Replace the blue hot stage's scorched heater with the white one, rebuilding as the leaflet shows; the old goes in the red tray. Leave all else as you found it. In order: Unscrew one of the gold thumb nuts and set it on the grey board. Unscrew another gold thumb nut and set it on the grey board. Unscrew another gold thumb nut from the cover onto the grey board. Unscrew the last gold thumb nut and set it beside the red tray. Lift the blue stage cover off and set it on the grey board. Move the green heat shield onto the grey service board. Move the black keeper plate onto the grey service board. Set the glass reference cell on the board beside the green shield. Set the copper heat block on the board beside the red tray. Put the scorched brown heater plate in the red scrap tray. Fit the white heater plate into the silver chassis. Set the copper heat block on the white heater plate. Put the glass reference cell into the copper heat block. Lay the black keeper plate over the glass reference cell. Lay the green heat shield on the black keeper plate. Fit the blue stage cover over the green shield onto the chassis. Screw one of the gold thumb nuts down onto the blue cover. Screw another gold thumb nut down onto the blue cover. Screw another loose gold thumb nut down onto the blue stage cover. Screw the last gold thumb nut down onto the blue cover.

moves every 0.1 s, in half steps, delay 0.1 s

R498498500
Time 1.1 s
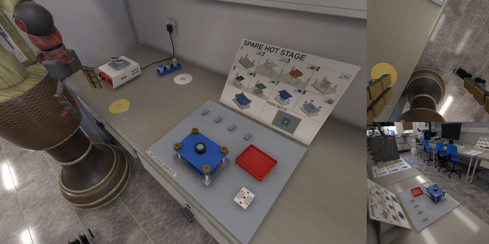C547 R401602381500600500475500403132e335456408

R498494500
R498484500e506490499
R498470500e506474497
R498458500e506464497
R496450500e502460500
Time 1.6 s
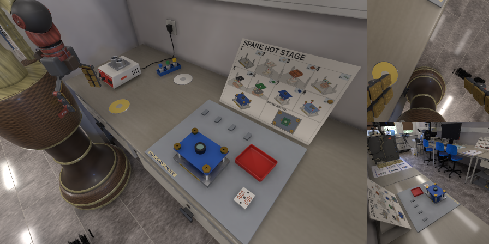C547 R402599381500600500475500403132e335453408

R498446500e500458500
R498450500e504460498
R498456500e508462497
R498458500e508462497
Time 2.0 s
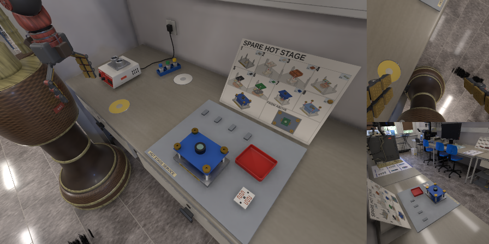C547 R401588381500600500475500403132e334443408

R498458500e508462497
R496454500e506462499
R496454500e504462498
R498458500e506464497
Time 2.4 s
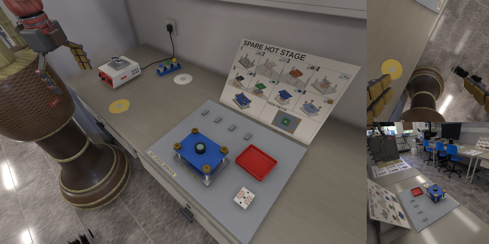C547 R401579381500600500475500403132e334434408

R498462500e510466497
R498460500e508464497
R498458500e506464497
R498460500e508466497
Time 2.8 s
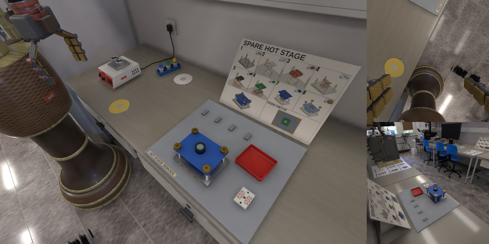C547 R402571382500600500474500403132e334425408

R496470500e512470495
R496482500e515480493
hold
hold
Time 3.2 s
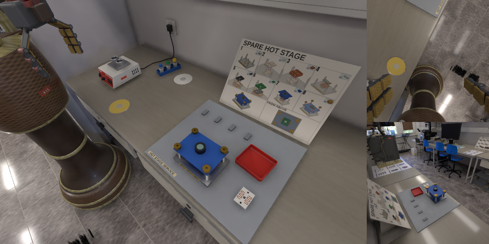C547 R401565382500600500475500403132e335418408

hold
hold
hold
B501500500
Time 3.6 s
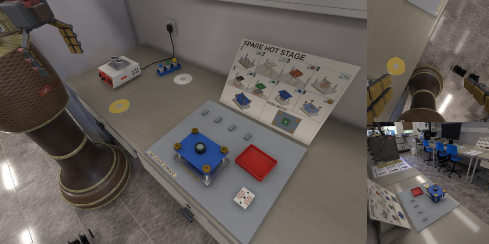C547 R401565382500600500474500403132e335418408

B504499500
B507498500
B511496500
B515495500
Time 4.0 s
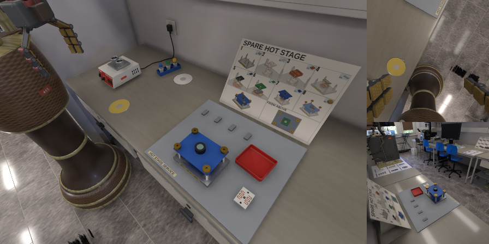C547 R403565381500600500474500403132e337418407

B519494500
B522493500
B525492500
B528492500
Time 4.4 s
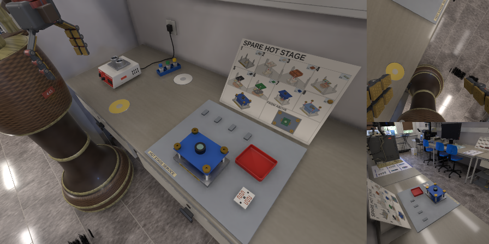C547 R410565376500600500475500403132e344419403

B531491500
B533490500
R498498498 B535489500
B537489500
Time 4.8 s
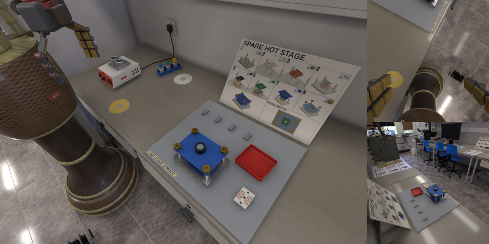C547 R421565369500600500475500403132e356418395

B538488500
B539488500
B541487500
B541487500
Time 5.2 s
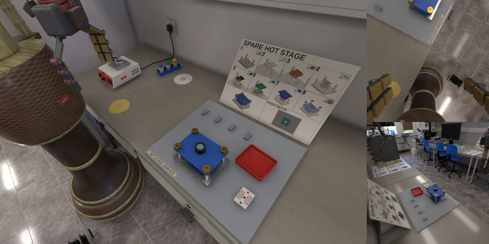C547 R436565360500600500475500403132e370418386

B541487500
B541488500
B540488500
B539488500
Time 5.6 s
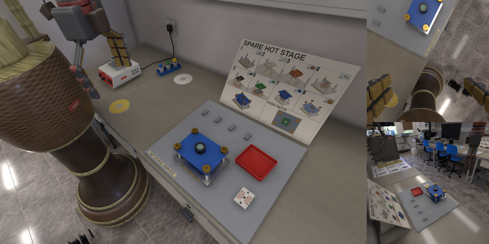C547 R452565350500600500475500403132e386418376

B538488500
B536489500
B534489500
B532490500
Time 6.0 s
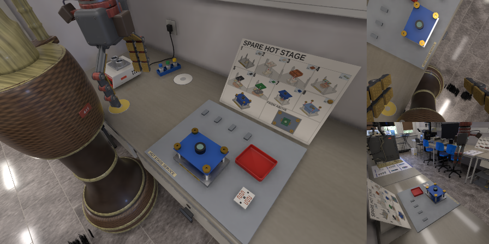C547 R467565341500600500475500403132e400418367

B530491500
B527492500
B524493500
B520494500
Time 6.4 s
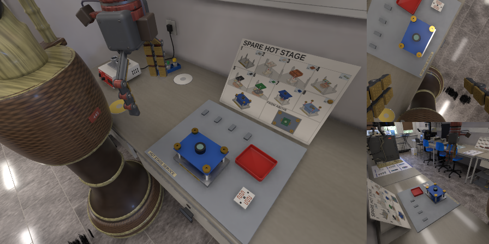C547 R478565333500600500475500403132e412418360

B517495500
B513496500
B510497500
B506498500
